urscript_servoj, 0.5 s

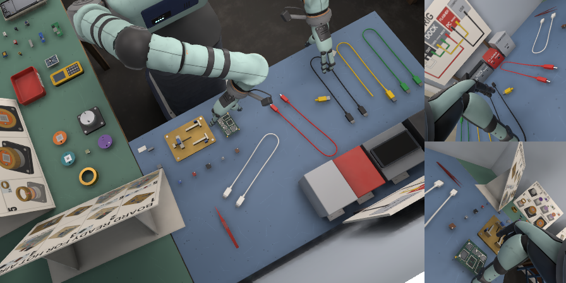R joints 140 19 -116 79 -98 117 -60, 511 -14 74, 0 -1 -100, 1 -100 1, 60, tips 13 -11 103, 13 87 104, 5 36 62. L joints 62 101 -34 131 98 -80 81, 491 305 105, 0 0 -100, -100 0 0, 81, tips 13 10 103, 18 -89 104, 3 -90 105. Torso joints 127. Base. Camera 846 -132 1000, -29 5 -95, 46 88 -10
servoj([2.4398, 0.3312, -2.0293, 1.3819, -1.7076, 2.0450, -1.0437]) # right
rq_move(66) # right
set_thumb([0.013, -0.011, 0.103]) # right
set_index([0.013, 0.087, 0.104]) # right
set_middle([0.005, 0.036, 0.062]) # right
servoj([1.0872, 1.7658, -0.5859, 2.2866, 1.7099, -1.3978, 1.4065]) # left
rq_move(0) # left
set_thumb([0.013, 0.010, 0.103]) # left
set_index([0.018, -0.089, 0.104]) # left
set_middle([0.003, -0.090, 0.105]) # left
set_torso([0.127])
set_base([0.000, 0.000, 0.0000])

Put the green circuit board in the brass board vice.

servoj([2.3934, 0.3253, -2.0235, 1.3863, -1.7162, 2.0064, -1.0010]) # right
rq_move(115) # right
set_thumb([0.013, 0.001, 0.100]) # right
set_index([0.013, 0.074, 0.097]) # right
servoj([1.0858, 1.7600, -0.5894, 2.2833, 1.7062, -1.3991, 1.4060]) # left
